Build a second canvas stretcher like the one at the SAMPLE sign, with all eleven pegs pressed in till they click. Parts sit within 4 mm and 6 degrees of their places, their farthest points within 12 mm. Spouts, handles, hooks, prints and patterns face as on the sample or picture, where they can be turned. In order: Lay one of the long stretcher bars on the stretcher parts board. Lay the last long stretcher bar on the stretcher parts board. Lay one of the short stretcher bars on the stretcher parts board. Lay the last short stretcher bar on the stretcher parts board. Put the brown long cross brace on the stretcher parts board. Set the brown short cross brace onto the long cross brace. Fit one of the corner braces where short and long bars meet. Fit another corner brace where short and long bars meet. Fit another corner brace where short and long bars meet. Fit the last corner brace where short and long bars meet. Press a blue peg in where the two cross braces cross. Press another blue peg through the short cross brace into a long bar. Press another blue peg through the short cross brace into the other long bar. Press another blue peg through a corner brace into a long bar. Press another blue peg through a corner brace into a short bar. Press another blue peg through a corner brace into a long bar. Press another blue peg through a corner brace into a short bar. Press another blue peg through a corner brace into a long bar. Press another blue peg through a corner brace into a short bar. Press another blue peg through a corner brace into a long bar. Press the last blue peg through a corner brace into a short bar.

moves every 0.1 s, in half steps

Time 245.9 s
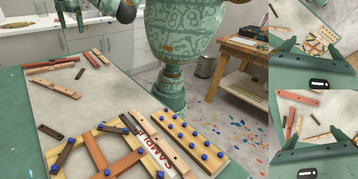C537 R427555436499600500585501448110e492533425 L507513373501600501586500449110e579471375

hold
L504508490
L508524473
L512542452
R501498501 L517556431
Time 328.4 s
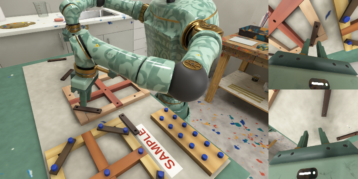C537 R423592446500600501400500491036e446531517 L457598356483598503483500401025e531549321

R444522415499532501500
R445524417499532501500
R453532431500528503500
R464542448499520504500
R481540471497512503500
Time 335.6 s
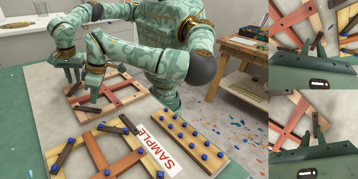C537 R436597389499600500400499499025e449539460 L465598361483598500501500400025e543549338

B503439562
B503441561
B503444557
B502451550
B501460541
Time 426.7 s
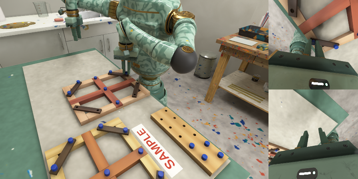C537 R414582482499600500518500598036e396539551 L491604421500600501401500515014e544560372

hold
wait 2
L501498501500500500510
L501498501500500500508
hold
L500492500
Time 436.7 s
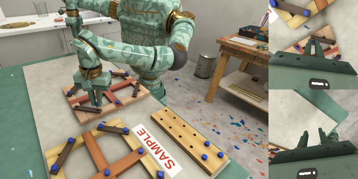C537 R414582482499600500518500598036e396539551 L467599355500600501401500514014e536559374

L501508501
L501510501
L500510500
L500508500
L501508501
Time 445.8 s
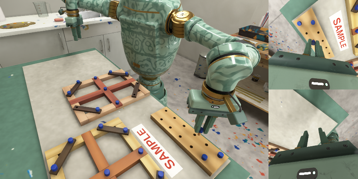C537 R414582482499600500518500598036e396539551 L548595324501600501401501514014e594556378

L402498533
L400500535
L400500535
L400500535
L399500533500500503500
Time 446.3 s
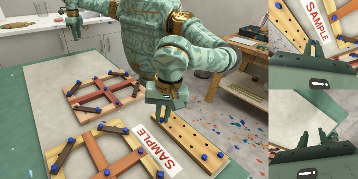C537 R414582482499600500518500598036e396539551 L520595333501600501401501514014e579558372

L399498533
L402498533
L402498533
L399500533
L397500535
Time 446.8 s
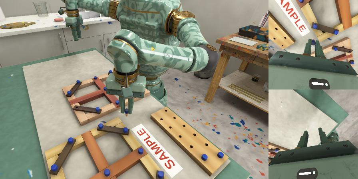C537 R414582482499600500518500598036e396539551 L493595343501600501401500514014e557558370

L397498535
L400498535
L400498535
L399498533
L400500532501500501500
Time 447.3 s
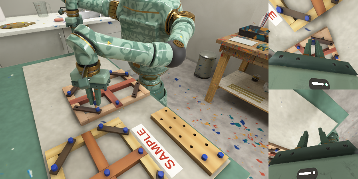C537 R414582482499600500518500598036e396539551 L465595352501600501401501514014e531556375

L412506529
L426514527
L449518516
L469516508
L487510504499500501500
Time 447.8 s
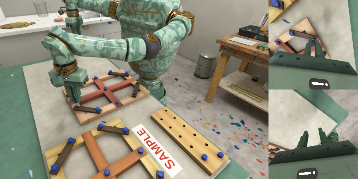C537 R414582482499600500517500598036e396539551 L447598358501600502401500514014e513554385

L496504501
hold
hold
hold
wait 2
L503502500
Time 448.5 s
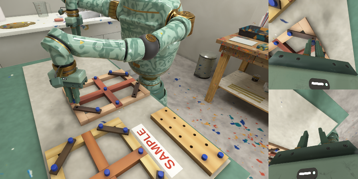C537 R414582482499600500518500598036e396539551 L446599358500600501401500514014e513555385

L503506500
L503508500
L501508501
L501508501
L501510501
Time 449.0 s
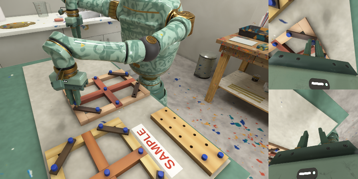C537 R414582482499600500518500598036e396539551 L446602358500600501401500514014e513556385

L501510501
L501508501
L501508501
L503512500
L501514499
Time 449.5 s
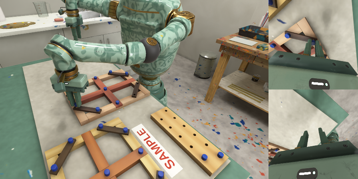C537 R414582482499600500518500598036e396539551 L446604358500600501401500514014e514558385

L501514499
L503510500
L503510500
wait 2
L500500500500500500500
hold
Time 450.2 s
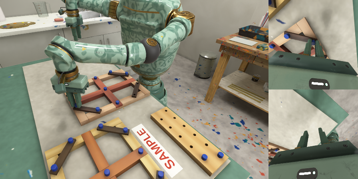C537 R414582482499600500518500598036e396539551 L446605359500600501401499514014e514558385

hold
hold
L500500500500500500510
L500500500500500500507
hold
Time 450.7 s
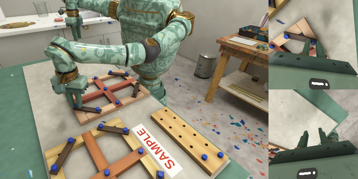C537 R414582482499600500518500598036e396539551 L446605358500600501401500514021e513558385

L503492500
L503484500
L501480501
L500482503
L501486501
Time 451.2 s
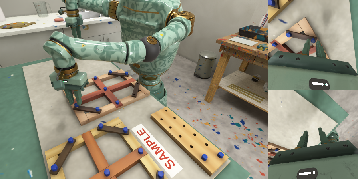C537 R414582482499600500518500598036e396539551 L446601358500600501401500514021e514557385

hold
hold
L500500500500500497479
hold
L500498503500500500500
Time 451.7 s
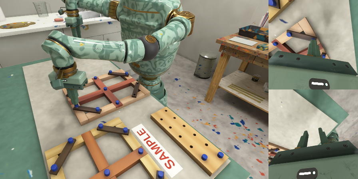C537 R414582482499600500518500598036e396539551 L446601358501600501401501514000e513556385

hold
L503500500
L501506499
L500512500
L500514500
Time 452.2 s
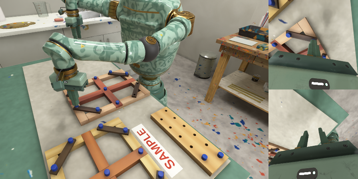C537 R414582482499600500518500598036e396539551 L446602358500600501401500514000e513557385

L501514501
L501520501
L500526500
L500526500
L501530501
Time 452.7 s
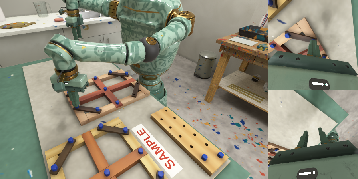C537 R414582483499600500517500598036e396539551 L446603358500600500401500514000e513558385

hold
hold
L503508500
L509488497501500499529
L538474485
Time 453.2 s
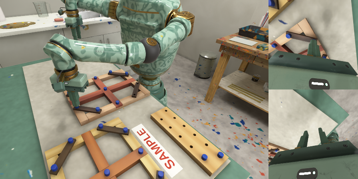C537 R414582482499600500518500598036e396539551 L448602358500600501401500514012e514558385

L571468470
L593482461
L599494455
L601498455
L600498457
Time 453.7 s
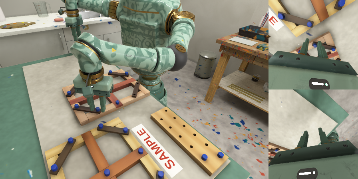C537 R414582482499600500518500598036e396539551 L473599346500600500401500514029e536559374

L600500457
L597500457
L600500457
L598498458
L599498455
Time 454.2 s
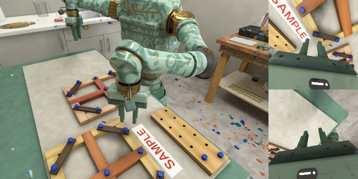C537 R414582482499600500518500598036e396539551 L500599334500600501401499514029e559560370

L597500457
L599500455
L598500458
L597498457
L597498457
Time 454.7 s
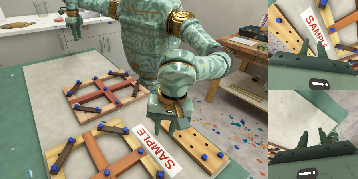C537 R414582482499600500518500598036e396539551 L526599321500600501401499514029e575560372

L599500455
L597502457
L586510462
L571516467
L551516476
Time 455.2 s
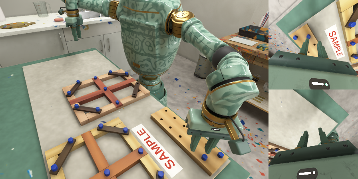C537 R414582482499600500518500598036e396539551 L549601311500600502401499514029e582560373

L533514485
L516508493499500499500
hold
hold
hold
hold
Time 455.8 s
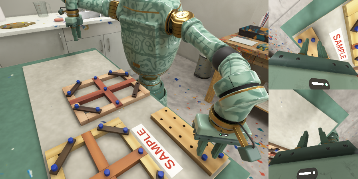C537 R414582482499600500518500598036e396539551 L552603309500600501401500514029e582560374

L501510501
L501520501
L500522500
L499516501
L499508501
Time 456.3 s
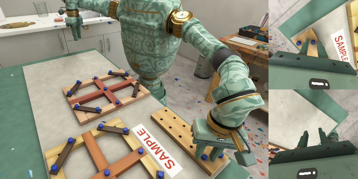C537 R414582482499600500518500598036e396539551 L552607309500600501401500514029e583562374

L500502500499498499500
hold
L501500501500500500471
hold
hold
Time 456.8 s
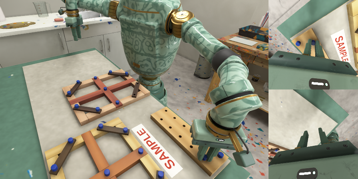C537 R414582482499600500518500598036e396539551 L552608309501600501401500514014e583562374

hold
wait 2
L500482500
L501462501
L499448504
L494444511
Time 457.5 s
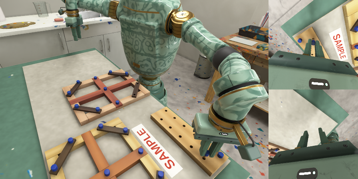C537 R414582482499600500518500598036e396539551 L552601309500600501401500514013e583560374

L477458533
L459478559
L448492575
L445498581
L443502582
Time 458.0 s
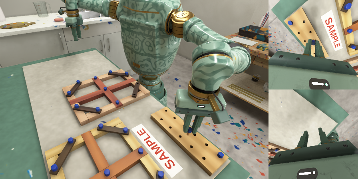C537 R414582482499600500518500598036e396539551 L541595325501600500401501514013e590558376

L440502582
L439502584
L440500582
L440500582
L440500582
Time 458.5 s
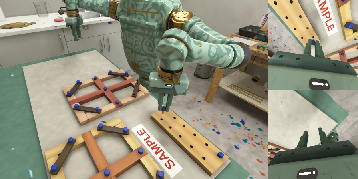C537 R414582482499600500518500598036e396539551 L525595347501600500401501514013e589557376

L442500581
L442502584503500503500
L440500582
L443502579
L450508570
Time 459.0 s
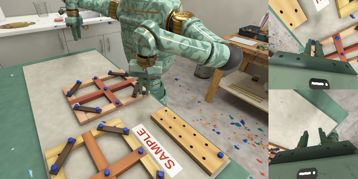C537 R414582482499600500518500598036e396539551 L509595369500600501401500513013e580557373

L458514557
L471516539
L484514524
L493508513
L497504506
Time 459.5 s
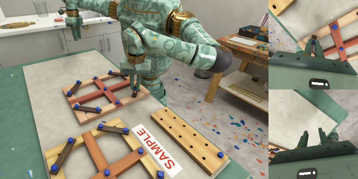C537 R414582482499600500517500598036e396539551 L502599379500600501401500513013e573559371

hold
hold
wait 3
L501500499
L501504499
L500508500
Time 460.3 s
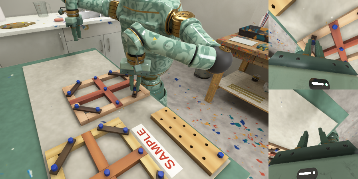C537 R414582482499600500518500598036e396539551 L502599379500600501401500513013e573560371

L500510500
L500510500
L500508500
L500508500
L501508501
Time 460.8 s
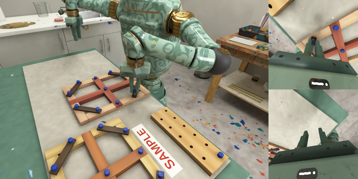C537 R414582482499600500518500598036e396539551 L502602379500600501401500513013e573561372

L501510501
L501512501
L500514500
L500512500
L500510500
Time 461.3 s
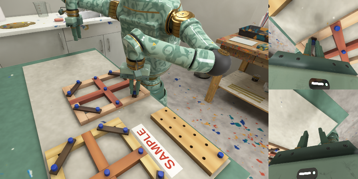C537 R414582482499600500518500598036e396539551 L502604379500600501401500513013e573563372

hold
L503510500
L500500500
hold
hold
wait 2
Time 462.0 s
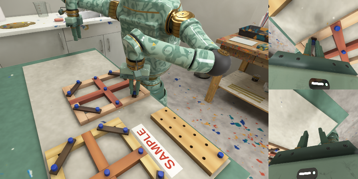C537 R414582482499600500518500598036e396539551 L502604379500600501401500513013e573563372

hold
L501500501500500500510
L501500501500500500508
hold
hold
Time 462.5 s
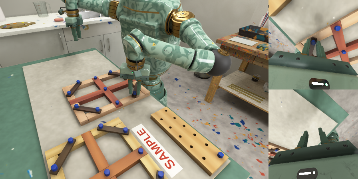C537 R414582482499600500518500598036e396539551 L502604379500600501401500513021e573563372

L501494501
L501486501
L501482501
L500482500
L500488500
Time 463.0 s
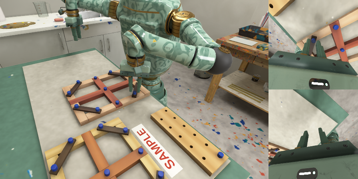C537 R414582482499600500518500598036e396539551 L502601379500600501401500513021e573561372

hold
hold
L501498501500500500479
hold
hold
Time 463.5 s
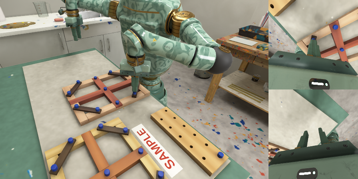C537 R414582482499600500518500598036e396539551 L502600379500600501401500513000e573560371

hold
L500502500
L500506500
L501512501
L501514501
L500516500
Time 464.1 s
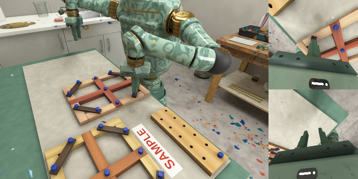C537 R414582482499600500518500598036e396539551 L502602379500600501401500513000e573561372

L500522500
L500528500
L500530500
L500532500
hold
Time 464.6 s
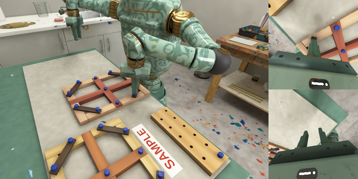C537 R414582483499600500517500598036e396539551 L502603379499600500401499513000e574562372

hold
L500510500
L506488494503500497529
L527476471
L553470449
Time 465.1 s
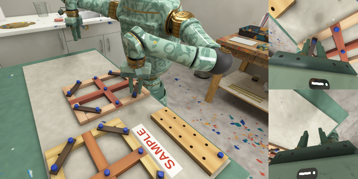C537 R414582482499600500518500598036e396539551 L504601376501600502401501513029e576560372

L569480434499500501500
L572494425
L574498421
L572498422
L572498425
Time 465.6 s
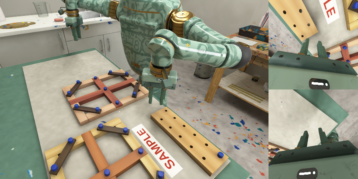C537 R414582482499600500518500598036e396539551 L524598356500600501401500513029e592557377

L574500424499500499500
L572500422
L572500422
L574498424
L574498424
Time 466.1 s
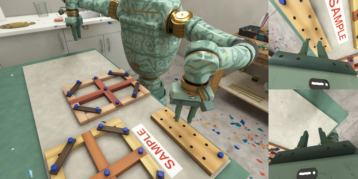C537 R414582482499600500518500598036e396539551 L544598334500600501401500513029e598556380

L572500422
L571502424
L562510432
L552518442
L536520460
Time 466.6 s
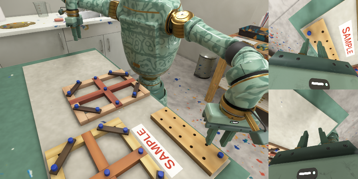C537 R414582482499600500518500598036e396539551 L562601315500600502401500513029e594558378

L520516475
L509508489
L503502494
hold
hold
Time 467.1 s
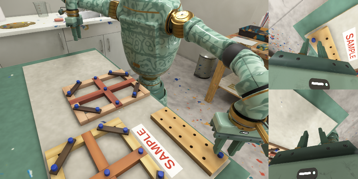C537 R414582482499600500518500598036e396539551 L565603311500600501401500513029e592559377

hold
hold
L500510500
L500518500
L499518501
L499516501
